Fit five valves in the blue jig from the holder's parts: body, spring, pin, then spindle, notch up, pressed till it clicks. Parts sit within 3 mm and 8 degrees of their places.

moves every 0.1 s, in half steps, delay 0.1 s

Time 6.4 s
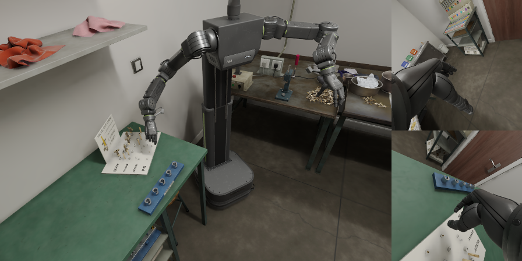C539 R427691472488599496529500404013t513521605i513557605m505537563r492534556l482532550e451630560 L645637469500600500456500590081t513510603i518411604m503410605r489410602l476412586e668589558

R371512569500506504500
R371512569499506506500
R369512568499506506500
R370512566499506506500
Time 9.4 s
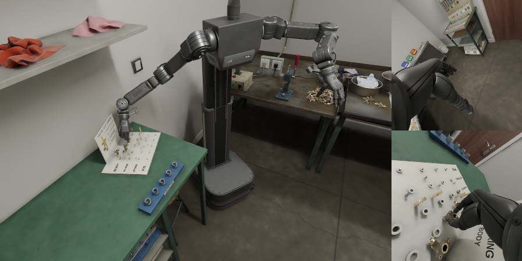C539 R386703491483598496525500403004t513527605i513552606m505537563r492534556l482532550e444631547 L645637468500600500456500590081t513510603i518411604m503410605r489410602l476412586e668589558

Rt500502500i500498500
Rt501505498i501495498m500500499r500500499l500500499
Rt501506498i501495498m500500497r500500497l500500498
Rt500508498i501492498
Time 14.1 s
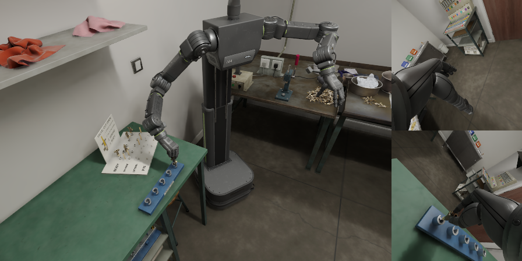C539 R460691439497599485588496452002t514529605i513550606m505537556r492535549l482534545e442634526 L645637468500600500456500590081t513510603i518411604m503410605r489410602l476412586e668589558

hold
R498502503
R500506504
R499510506
R500512507
R500512507
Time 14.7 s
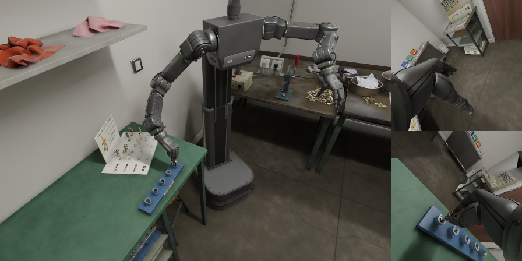C539 R460693439497599485588496452002t514529605i513550606m505537556r492535549l482534545e442635527 L645637468500600500456500590081t513510603i518411604m503410605r489410602l476412586e668589558

R500514504
R501514503
R501514503
R501514503
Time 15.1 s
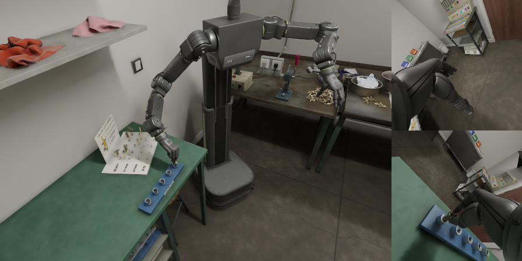C539 R460695440497599485588496452002t514529605i513550606m505537556r492535549l482534545e443635526 L645637468500600500456500590081t513510603i518411604m503410605r489410602l476412586e668589558

R499514502t499507498i501491497
R499514502
R499514502
R499514502
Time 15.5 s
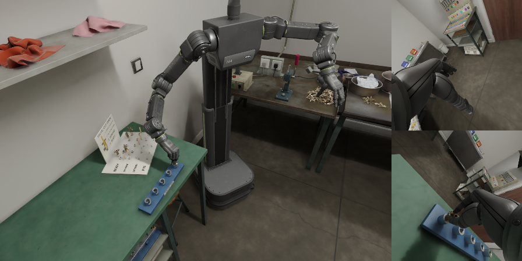C539 R460697440497599485588496452002t512529605i513550606m505537556r492535549l482534545e444636526 L645637468500600500456500590081t513510603i518411604m503410605r489410602l476412586e668589558

R501512503t501504499i501496499
R501510503t501500500i500501500
Rt500499500
Rt500499500i500502500
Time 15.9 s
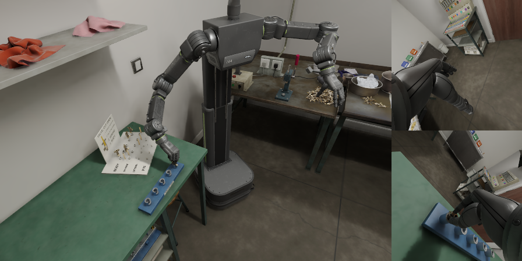C539 R460699440497599485588496452004t513528605i513551606m505537556r492535549l482534545e445637526 L645637468500600500456500590081t513510603i518411604m503410605r489410602l476412586e668589558

Rt500498500i500502500
Rt500497500i499503500
Rt500494500i499506500m500500502r500500502l500500501
Rt500495499i499504499l500499503
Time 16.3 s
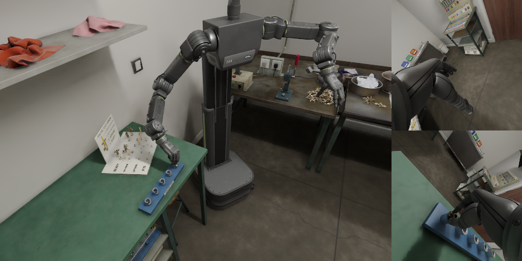C539 R460699440497599485588496452007t512525605i513554606m505537556r492535549l482534545e445637526 L645637468500600500456500590081t513510603i518411604m503410605r489410602l476412586e668589558

hold
Ri500501500m500500502r500500502l500499503
R499486502
R498466503m500500502r500500502
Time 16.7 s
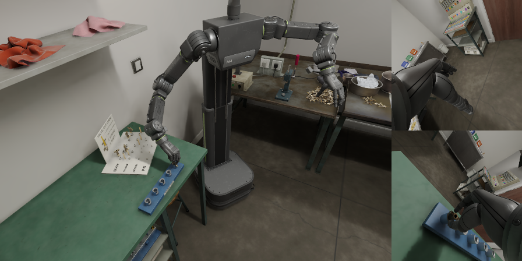C539 R460699440497599485588496452013t512521604i512558606m505537559r492535552l482532549e445637526 L645637468500600500456500590081t513510603i518411604m503410605r489410602l476412586e668589558

R482446515499506502500t500494500i500505500m500500502l501500501
R458438536499516502500t500492500i500507499r500500501
R429442559499526502500m500500502
R410454577499534502500i500504500r500499501
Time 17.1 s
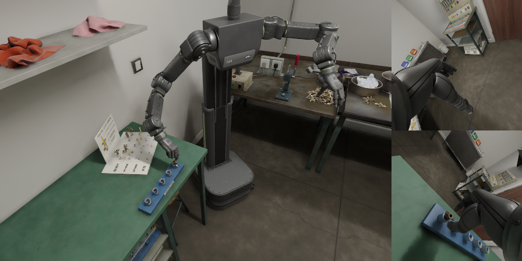C539 R456692442495599485585496448021t512516604i512563605m505537561r492535554l482532550e442633532 L645637468500600500456500590081t513510603i518411604m503410605r489410602l476412586e668589558

R394468589499540502500m500500502
R388478595501544503500m500500501
R385486596501544503500r500499501
R385490596501544503500
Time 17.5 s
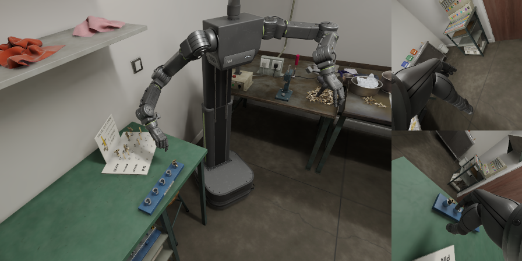C539 R441687456492599486573496431025t512514604i512566605m505537562r492534555l482532550e443629547 L645637469500600500456500590081t513510603i518411604m503410605r489410602l476412586e668589558

R383494595501544503500e535498568
R382496596501544503500e538502559
R384498597501544503500e534500549
R386498598502546504500e533504540
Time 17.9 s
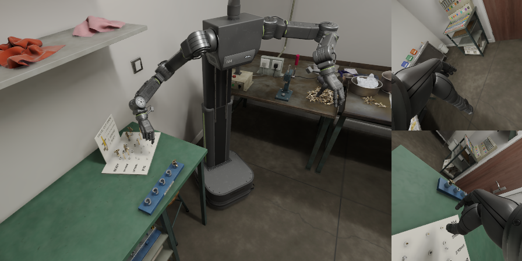C539 R422686470488599489554497416025t512513604i512566605m505537562r492534555l482532550e448628557 L645637468500600500456500590081t513510603i518411604m503410605r489410602l476412586e668589558

R386498598502546504500e530510529
R385500596503544502500
R385504596502544501500
R385506596502544501500
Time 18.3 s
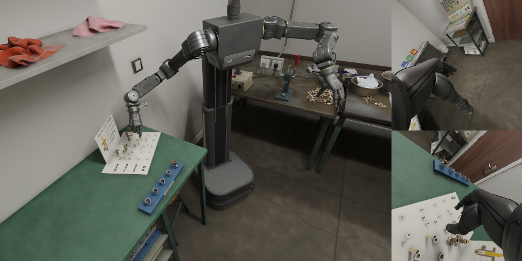C539 R402686487485599494530499405025t512513604i512566605m505537562r492534555l482532550e451629561 L645637469500600500456500590081t513510603i518411604m503410605r489410602l476412586e668589558

R387514592501544503500
R391526590502542504500
R409538574502536504500
R437548554502526501500
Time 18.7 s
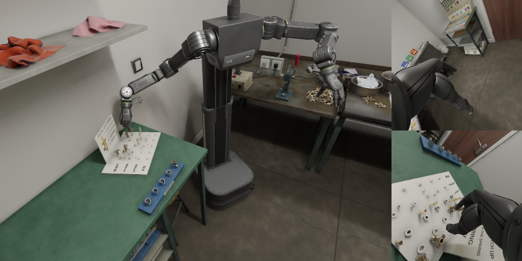C539 R387688500483599497510499401025t512513604i512566605m505537562r492534555l482532550e450628560 L645637469500600500456500590081t513510603i518411604m503410605r489410602l476412586e668589558

R463544532502516501500
hold
hold
R499506502
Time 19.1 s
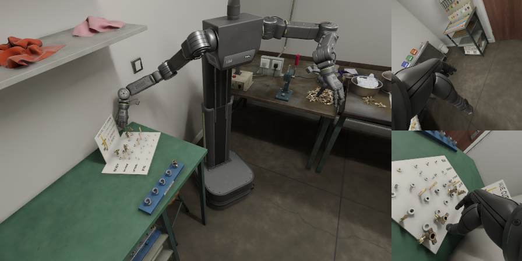C539 R380694505483599500501500400025t512513604i512566605m505537562r492534555l482532550e449630558 L644637469500600500456500590081t513510603i518411604m503410605r489410602l476412586e668589558

hold
hold
hold
hold
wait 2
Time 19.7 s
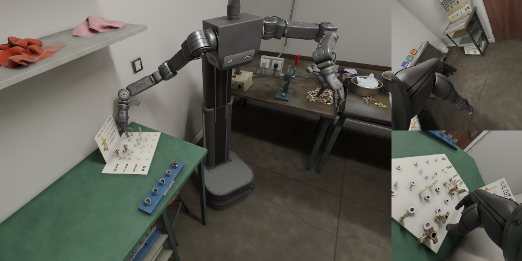C539 R380695505483598500501500400025t512513604i512566605m505537562r492534555l482532550e449630557 L645637469500600500456500590081t513510603i518411604m503410605r489410602l476412586e668589558

hold
R500516500
R500530500
R500540500
R500540500t500502500i500497500
R500530500t500505500i500495500
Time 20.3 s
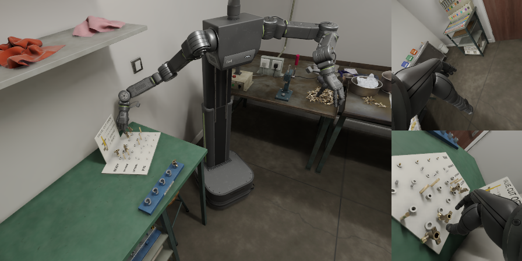C539 R380699505483599500501500400025t512513604i512565605m505537562r492534555l482532550e449632555 L645637469500600500456500590081t513510603i518411604m503410605r489410602l476412586e668589558

Ri500495500
Rt500504500i500494500
Rt500503500i500494500
Rt501500500i500498500
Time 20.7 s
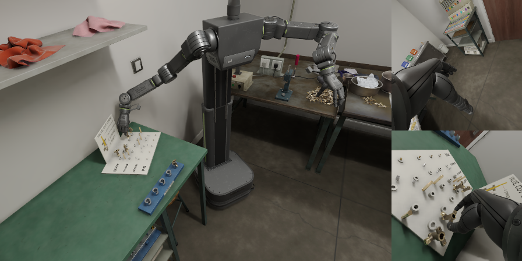C539 R380702505483598500501500400018t512517604i512560606m505537562r492534555l482532550e449632553 L645637468500600500456500590081t513510603i518411604m503410605r489410602l476412586e668589558

R499502502t501505499i501495498m500500499r500500499l500501499
Rt501506499m500500497r500500497l500500498
Rt500507499i501493499
Rm500500497l500500498
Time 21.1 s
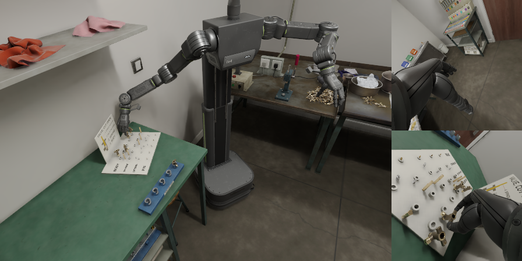C539 R380702505483598500501500400018t513518604i513559605m505537561r492534554l482533549e449632553 L645637469500600500456500590081t513510603i518411604m503410605r489410602l476412586e668589558

R502498501m500500497r500500498l500500498
R502490501r500500498
R502482501m500500498l500501498
hold
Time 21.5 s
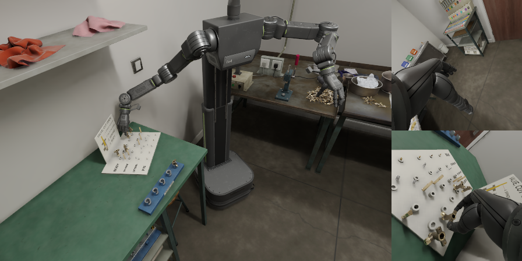C539 R380701505483598500501500400017t512518604i513558606m506537557r492534551l482533546e449632554 L645637469500600500456500590081t513510603i518411604m503410605r489410602l476412586e668589558

Rt500505500i500495499m500500499r500501499
R499494502t500503500
Rt500503500i500497500
Rt500501501i500499501m500500506r500499505l500499505
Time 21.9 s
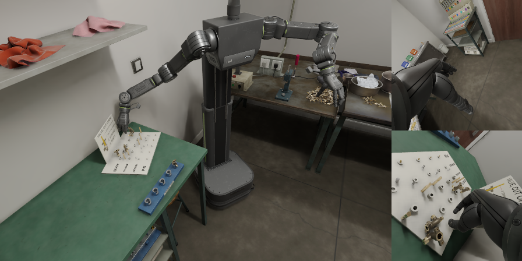C539 R380700505483598500501500400006t513525604i513551604m506537556r492534550l482534545e449632555 L645637469500600500456500590081t513510603i518411604m503410605r489410602l476412586e668589558

Rt500502501i500499501
Rt500503501i500497501
Rt500505500i500496500
Rt500506500i501495500
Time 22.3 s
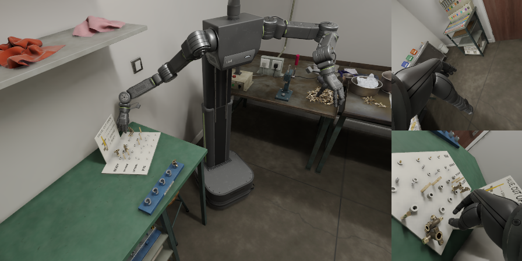C539 R380699505483598500501500400003t513527605i513549606m506537562r492533555l482533550e449632555 L645637469500600500456500590081t513510603i518411604m503410605r489410602l476412586e668589558

Rt500506500i501494500
R504494505500504500500t500505500i501495500
R509480512499512497500t499505500
R516470525497524494500t500502500i500499500
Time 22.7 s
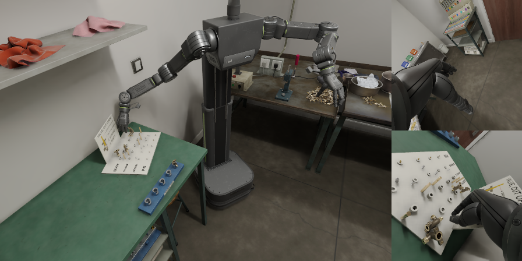C539 R381699505483599500500500400000t513533605i514544606m506537562r492533555l482533550e450631556 L644637468500600500456500590081t513510603i518411604m503410605r489410602l476412586e668589558

R520466541495540488500t500497500i499504500
R517468551494552483500t500490499i498511500
R503476555494560478500t500488499i499513499
R494486547494556478500
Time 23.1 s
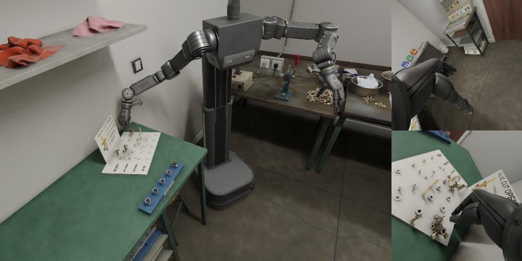C539 R383694512491600501475499403005t513527605i513551606m506537562r492533555l482533550e455630564 L645637469500600500456500590081t513510603i518411604m503410605r489410602l476412586e668589558

R488502537497544482500
R489510524496530486500
hold
R497506505499508497500
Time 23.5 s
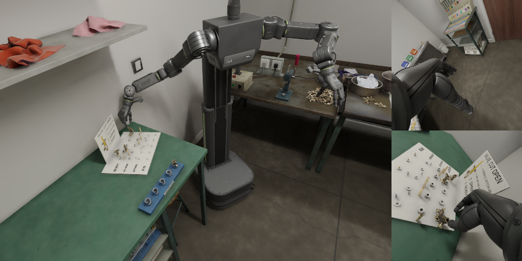C539 R382694517499600500456500410013t513522604i513557605m506537562r492533555l482533550e456630565 L645637469500600500456500590081t513510603i518411604m503410605r489410602l476412586e668589558

hold
hold
hold
R499516502500502500500
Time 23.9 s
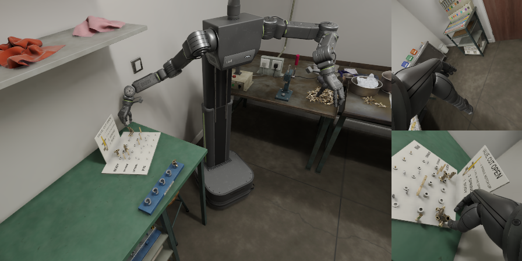C539 R382695517500600500454500411013t513522604i513557605m506537562r492533555l482533550e456630565 L645637469500600500456500590081t513510603i518411604m503410605r489410602l476412586e668589558

R499532502
R500544500500504500500
R500544500500502500500t500503500i500499500
R500532500t500505500i500497500
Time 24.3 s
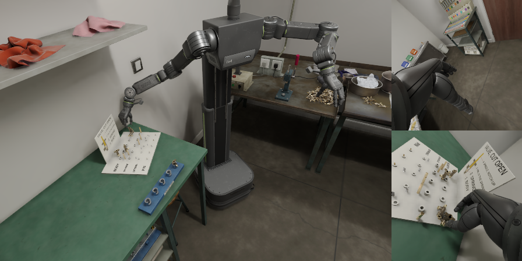C539 R382700517500600500453500412013t513522604i513557605m506537562r492533555l482533550e456632563 L645637469500600500456500590081t513510603i518411604m503410605r489410602l476412586e668589558

R500518500
Rt500504500i500497500
Rt500503500i500497500
Rt500503500i500497500
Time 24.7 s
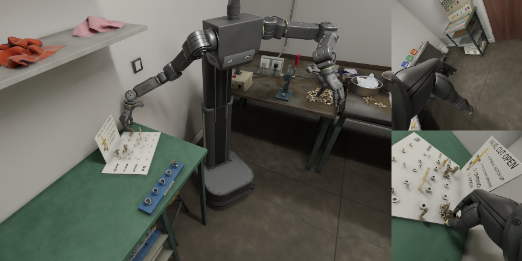C539 R382702517500600500453500412006t513527604i513554605m506537562r492533555l482533550e456633561 L645637469500600500456500590081t513510603i518411604m503410605r489410602l476412586e668589558

Rt500503500i500497500
Rt500504500
Rt500503499i500497499l500500499
Rm500500498r500501498l501500498
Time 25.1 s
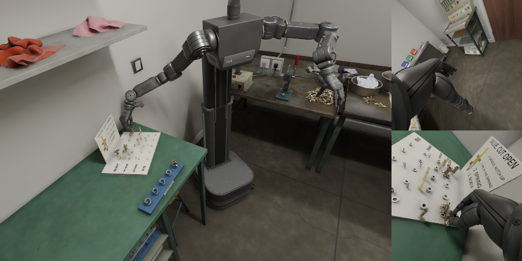C539 R382703517500600500453500412003t513529605i513553605m506537562r492533555l482533550e456633561 L645637469500600500456500590081t513510603i518411604m503410605r489410602l476412586e668589558

R499490502t500504499i501495499m500500497r500500498
R499482502t500505499r500500498l501500498
R500482500m500500497r500500498
R502488501l500500498
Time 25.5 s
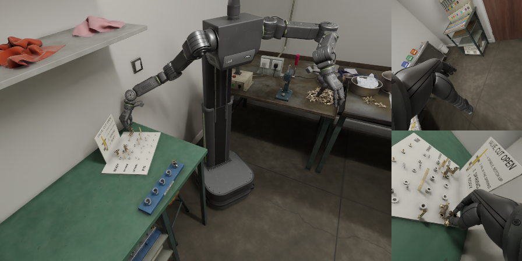C539 R382701517500600500453500412003t513529605i513552605m506537559r492534553l483533548e456632562 L645637469500600500456500590081t513510603i518411604m503410605r489410602l476412586e668589558

hold
hold
Rr499501499l500501499
hold
R500496500
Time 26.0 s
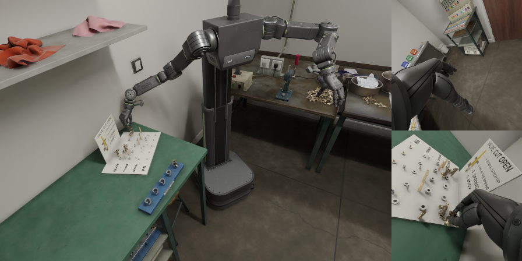C539 R382700517500600500453500412003t513529605i513552605m506537558r491534551l482534546e456632563 L645637469500600500456500590081t513510603i518411604m503410605r489410602l476412586e668589558

R501476498
R505454491500504500500
R521440468501514498500
R542440439502526497500
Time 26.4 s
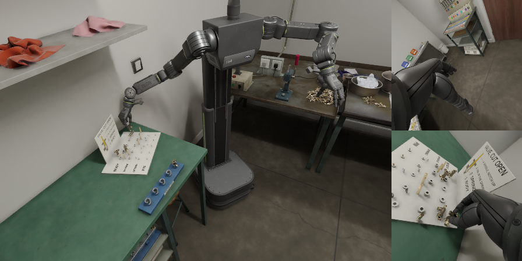C539 R383695516500600500451500413003t513529605i513552605m506537558r491534551l482534546e457630566 L644637469500600500456500590081t513510603i518411604m503410605r489410602l476412586e668589558

R563450410503536495500e528510516
R576464392503544495500t501505498i500495498m500500499e534534492
R583478379501550494500t501506498i500494498r500500499e541556466
R582486377501552494500e543570442
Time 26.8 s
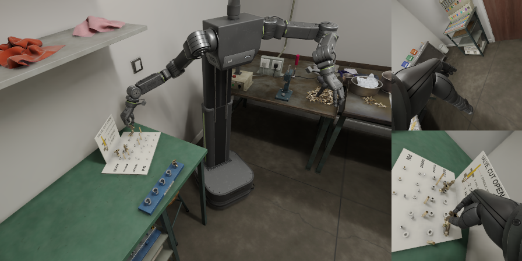C539 R394689500503600502434504425003t513529604i513552605m506537557r491534551l482534546e462634566 L645637469500600500456500590081t513510603i518411604m503410605r489410602l476412586e668589558

R583496375500554496500m500500499r500501499e545578422
R581502376500554496500l500500499e542578407
R582508377500554496500e525562408
R582510377501554494500e502540411
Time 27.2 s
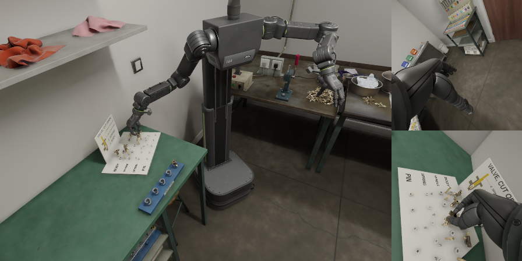C539 R407689481507600502416507446002t513529604i513552605m506537556r491535550l482534545e468646553 L645637468500600500456500590081t513510603i518411604m503410605r489410602l476412586e668589558

R582512377501554494500e483524414
R581510378500554496500e454504416
R571504389498548496500e372442433
R562502409498540499500e295362426
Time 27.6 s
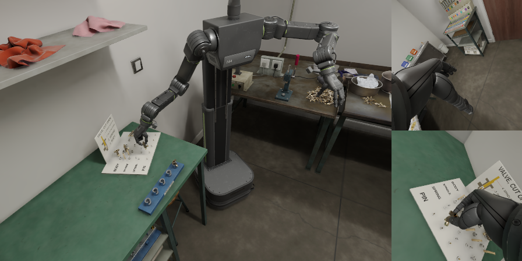C539 R421690458510599498404509475002t513529604i513552605m506537556r491535550l482534545e461647540 L645637468500600500456500590081t513510603i518411604m503410605r489410602l476412586e668589558

R556508431501536498500e285320400
R562514441505538496500e323308346
R574512432506546497500e388318286
R575502425507550500500e447346271
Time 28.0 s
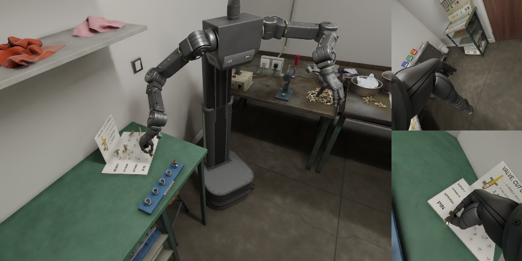C539 R431692447511599497401511491002t513529604i513552605m506537556r491535550l482534545e431620520 L644637469500600500456500590081t513510603i518411604m503410605r489410602l476412586e668589558

R557492436506544501500e489384307
R540486451505536503500e513420357
R530484464503530502500e521440395
R529484470502526501500e526454411
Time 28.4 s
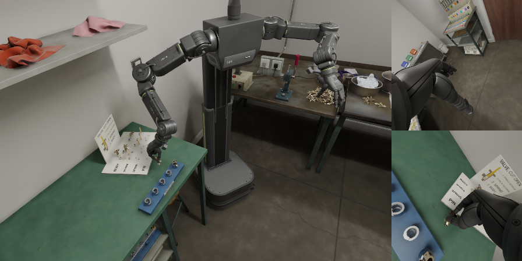C539 R440692438509600498401509513002t513529604i513552605m506537556r491535550l482534545e431605493 L645637468500600500456500590081t513510603i518411604m503410605r489410602l476412586e668589558

R529486470502524501500e531462418
R529488470502524501500e533468427
R528488472503522502500e536474433
R528486475504522505500e539476437
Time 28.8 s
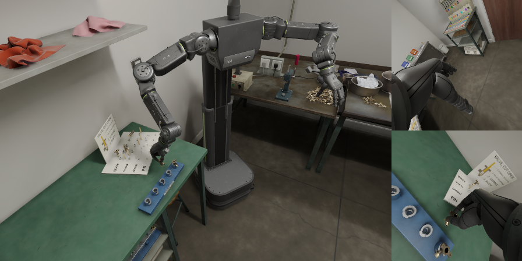C539 R445690432508600498404508527002t513529604i513552605m506537556r491535550l482534545e436600481 L645637468500600500456500590081t513510603i518411604m503410605r489410602l476412586e668589558

R527486476504520505500e541474436
R527484476504520505500e542474439
R528484475503520506500e545474443
R527488476503520506500e548480445
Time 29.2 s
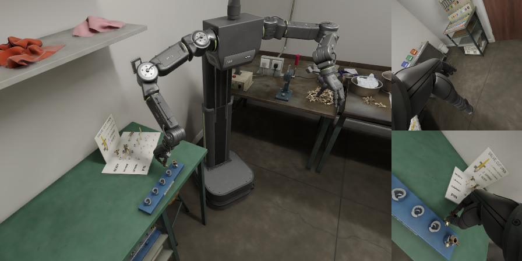C539 R450689428505600499408505538002t513529604i513552605m506537556r491535550l482534545e442596472 L644637468500600500456500590081t513510603i518411604m503410605r489410602l476412586e668589558

R525502477503518506500e554492446
R522512482503516506500e552502454
R515514490
hold
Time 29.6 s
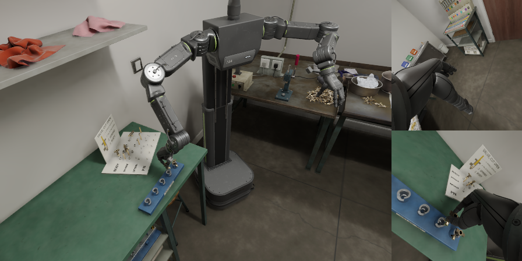C539 R453690426502600501411502545002t513529604i513552605m506537556r491535550l482534545e449595465 L645637468500600500456500590081t513510603i518411604m503410605r489410602l476412586e668589558

hold
hold
R501498503
hold
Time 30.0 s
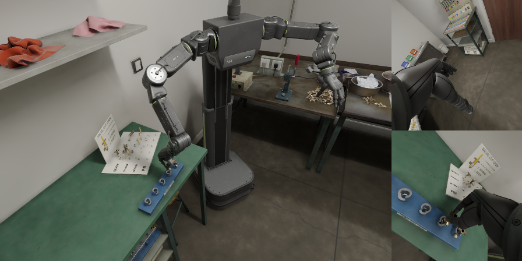C539 R453691425502600501411502545002t513529604i513552605m506537556r491535550l482534545e450596464 L644637468500600500456500590081t513510603i518411604m503410605r489410602l476412586e668589558

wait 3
R501496503
hold
hold
R501498503
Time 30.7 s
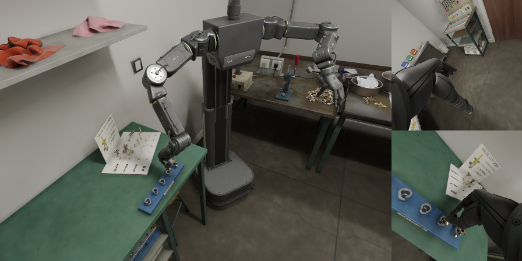C539 R453691425502600501411502545002t513529604i513552605m506537556r491535550l482534545e450596464 L645637468500600500456500590081t513510603i518411604m503410605r489410602l476412586e668589558

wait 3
R501504503
R501508503
R502512501
R502514501
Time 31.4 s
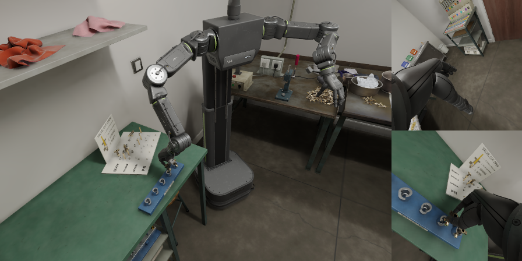C539 R453692425502600501411502545002t513529604i513552605m506537556r491535550l482534545e450596464 L645637468500600500456500590081t513510603i518411604m503410605r489410602l476412586e668589558

R500514500
R499514502
R501512503
R501514503
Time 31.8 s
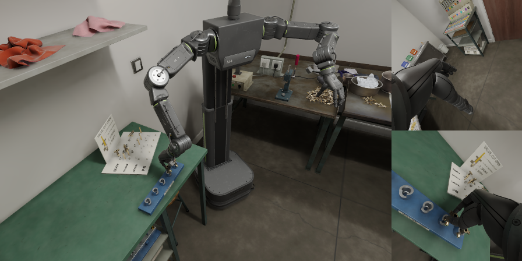C539 R453695425502600501411502545002t513529604i513552605m506537556r491535550l482534545e452598463 L645637468500600500456500590081t513510603i518411604m503410605r489410602l476412586e668589558

R501514503
R501514503
R499512502
R499514502
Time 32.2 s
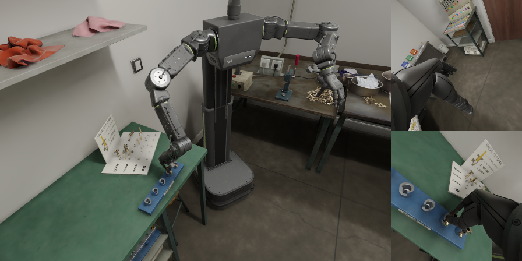C539 R454697425502600501411502545002t513529604i513552605m506537556r491535550l482534545e453599463 L645637468500600500456500590081t513510603i518411604m503410605r489410602l476412586e668589558

R499514502
R501512503t500502499i500498499
Rt500499500i500501500
R501502503t500499500i500501500
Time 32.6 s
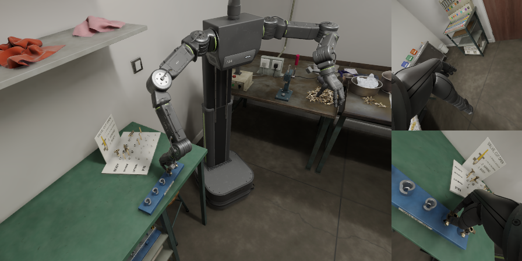C539 R453699425502600501411502545004t513528604i513552605m506537556r491535550l482534545e454601462 L645637468500600500456500590081t513510603i518411604m503410605r489410602l476412586e668589558

Rt500498500i500502500
Rt500498500i500502500
Rt500496500i500504500
Rt500495500i500502500m500500502r500500501l500500501
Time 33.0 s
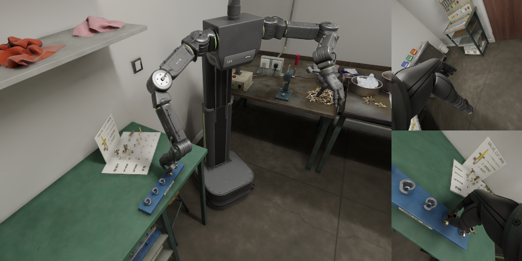C539 R454699425502600501411502545007t513526604i513555605m506537556r491535550l482534545e454601462 L645637468500600500456500590081t513510603i518411604m503410605r489410602l476412586e668589558

Rm500501503r500498503l501499502
Ri500501500m500500505r500499504l501498503
Rm500500502r500499504
Rm499500502r500500502l500500501
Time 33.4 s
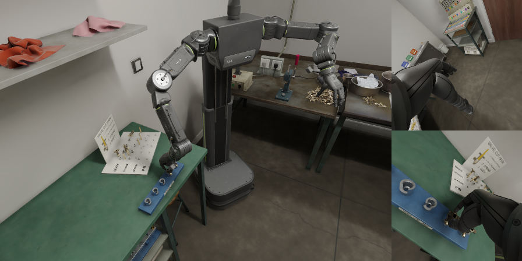C539 R454699425502600501411502545012t512522604i513557605m506537560r492534554l482532548e454601462 L645637468500600500456500590081t513510603i518411604m503410605r489410602l476412586e668589558

Rm499500502r500500502l500500501
Rl500500501
hold
Rl500500501
R498484503497498505500
R499464506493498512500l500501501
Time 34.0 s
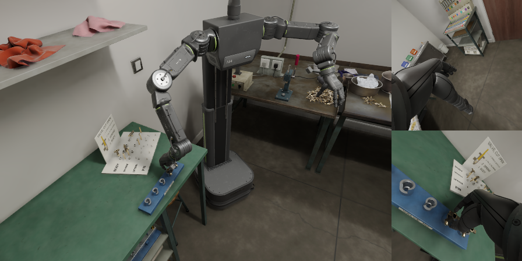C539 R454699425502600501411501545012t512522604i513557605m505537562r492534555l482532549e454601462 L645637468500600500456500590081t513510603i518411604m503410605r489410602l476412586e668589558

R481454521486498517500
R460458542478496518500
R450474554479494513500e436482551
R451490553482494508500e436506563
